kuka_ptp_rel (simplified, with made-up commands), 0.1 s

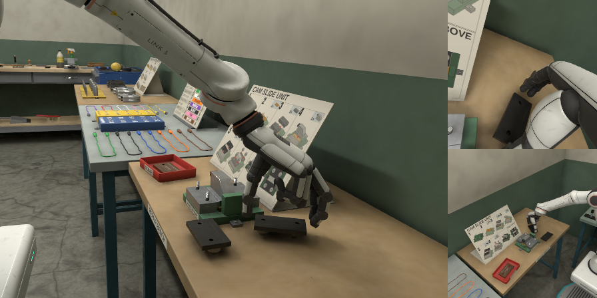R joints -6 16 108 -49 34 55, 682 15 53, -1 0 -100, 90 -44 -1, 120, tips 21 -4 177, 33 137 178, 9 137 178, -14 57 94, -30 56 85. Torso joints 457. Base. Camera 316 -655 389, 32 91 -26, 95 -32 4

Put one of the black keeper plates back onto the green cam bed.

PTP_REL {A1 -0.03, A2 0.45, A3 0.26, A4 -0.73, A5 -0.60, A6 1.20}
GRIP(119.8)
